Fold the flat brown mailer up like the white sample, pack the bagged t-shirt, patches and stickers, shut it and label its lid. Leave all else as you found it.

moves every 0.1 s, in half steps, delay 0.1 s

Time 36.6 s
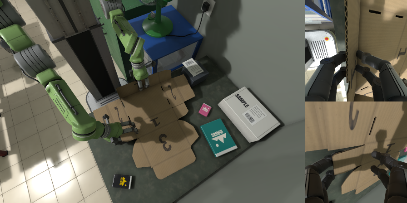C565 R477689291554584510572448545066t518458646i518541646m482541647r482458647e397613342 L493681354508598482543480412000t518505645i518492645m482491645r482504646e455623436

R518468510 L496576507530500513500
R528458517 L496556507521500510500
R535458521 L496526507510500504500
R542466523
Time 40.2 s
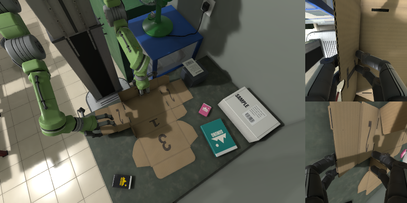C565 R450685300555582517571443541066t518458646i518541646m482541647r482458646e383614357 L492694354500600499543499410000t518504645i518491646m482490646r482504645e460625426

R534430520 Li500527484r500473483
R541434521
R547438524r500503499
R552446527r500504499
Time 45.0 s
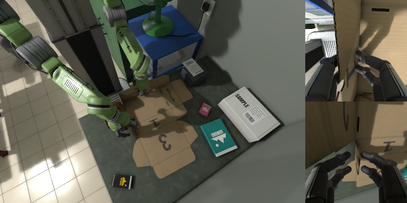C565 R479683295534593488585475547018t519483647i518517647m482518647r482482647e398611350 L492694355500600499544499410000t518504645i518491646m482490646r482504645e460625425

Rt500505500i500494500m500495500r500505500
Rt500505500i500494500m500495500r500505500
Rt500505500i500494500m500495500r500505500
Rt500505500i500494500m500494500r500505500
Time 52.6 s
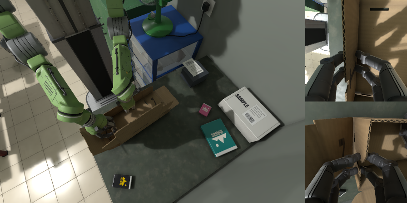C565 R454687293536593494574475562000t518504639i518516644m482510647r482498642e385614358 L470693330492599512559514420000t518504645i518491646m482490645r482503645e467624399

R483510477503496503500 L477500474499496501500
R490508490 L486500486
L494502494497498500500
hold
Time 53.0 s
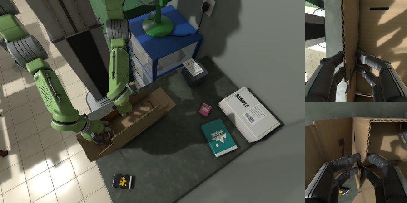C565 R451687289537593496572475564000t518504639i518516644m482510647r482498642e386614354 L467693326491599512561515422000t518504645i518491646m482490645r482503645e466623395

hold
L500500500500500500500
hold
hold
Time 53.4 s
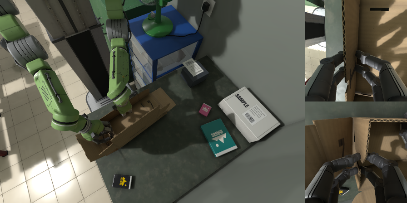C565 R451687289536593495572475564000t518504639i518516644m482510647r482498642e387614354 L467693326491599511561514422000t518504645i518491646m482490646r482503645e466623395

hold
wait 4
R496510504500500503500 Li500525486m500527485r500475485
R496518504493502504500 Lt500493496i500513494m500514494r500487494
R496530507486504506500 Lt500501500i500501500m500501500r500499500
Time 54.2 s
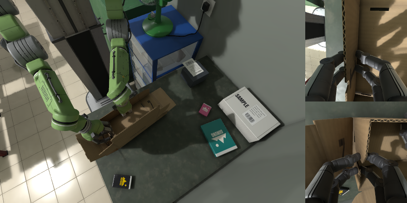C565 R451687289536593495572475564000t518504639i518516644m482510647r482498642e386614355 L467693326491599511561514422000t518504645i518491646m482490646r482503645e466623395

R496538507484504507500 Li500499500m500499500r500501500
R494544506486504508500 L504500504t500501500i500498500m500498500r500501500
R493544504491504508500 L521492518492502500500t500501499i500497500m500498500r500501499
L541482533480502500500t500501499i500496500m500496500r500501499
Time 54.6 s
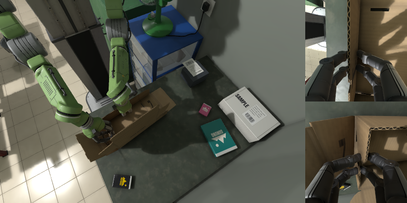C565 R451688289535592482575484565000t517506638i518517644m482510647r482499641e384615359 L467693326491599510562514422002t518508646i518490646m482489646r482507647e466623395

L556478543477500500500t500510500i500491500m500490500r500511499
R494540506 L565480548482500501500t500518500i500487500m500486500r500519499
L573484548484500504500t500516501i500490501m500489501
L579490548489500506500t500508501m500495501r500510501
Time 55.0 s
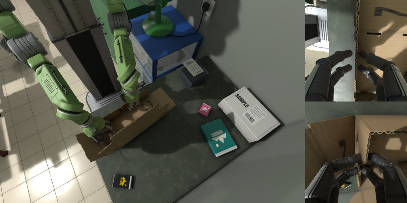C565 R452688289534592480575486564000t517506638i518518644m482511646r482499641e384615359 L478688335490599495561502421019t518517646i518482646m482481646r482516646e466624411

L583496547493500507500i500497500r500502501
L583498544496500507500
L581498536497500506500
L576500520499500504500
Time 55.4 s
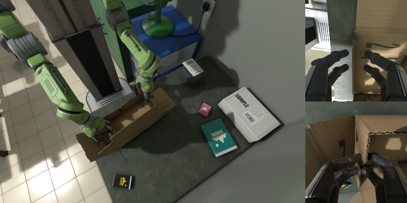C565 R452688289534592480575486564000t517506638i518518644m482511646r482499641e384615360 L495686346485598488561500421033t518525646i518476647m482476647r482525647e463624417

L562500489
L545502458
L526502441m500500499
L509500435m500502499
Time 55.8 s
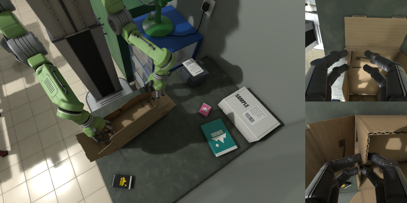C565 R452688289534592480575486564000t517506638i518518644m482511646r482499641e384615360 L508686345482598487561500421034t518525646i518475646m482474647r482525647e469624410

L492500432
L478500435501500496500
L465500445503500494500m500504499
L455500455504498496500m500504499
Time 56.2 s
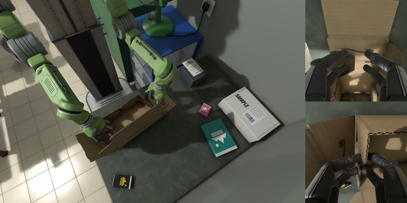C565 R452688289534592480575486564000t517506638i518518644m482511646r482499641e384615360 L507686332484598488561500421034t518525646i518475646m482473647r482525647e473624402

L446500466503498497500
L442502476503500497500
L445502490503500497500m500501500
L460502500
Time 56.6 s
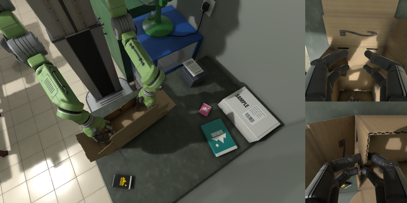C565 R452688289534592480575486564000t517506638i518518644m482511646r482499641e384615360 L496686326487599490561500421034t518525646i518475646m482478646r482525647e471623401

L513502510497500500500m500499500
L562502520492500503500m500498501
L583500538489500503500m500497501
L583500555489500500500
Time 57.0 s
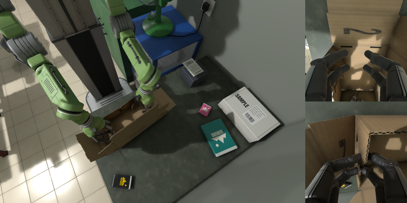C565 R451688289535592480575486564000t517506637i518518644m482511646r482499641e384615360 L497685328488598488561498421034t518525646i518475646m482478646r482524647e470624404

L585500557492500500500
L586500544
L588502512
L586504479
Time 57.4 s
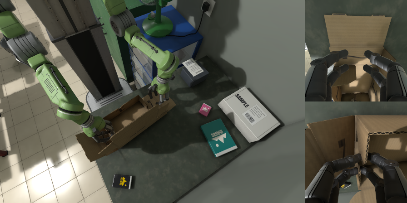C565 R452688289534592480575486564000t517506637i518518644m482511646r482499641e384615359 L515685340486597481561493421034t518525646i518475646m482476647r482524647e472624407

L574504446
L551502427
L503506435
L461508457
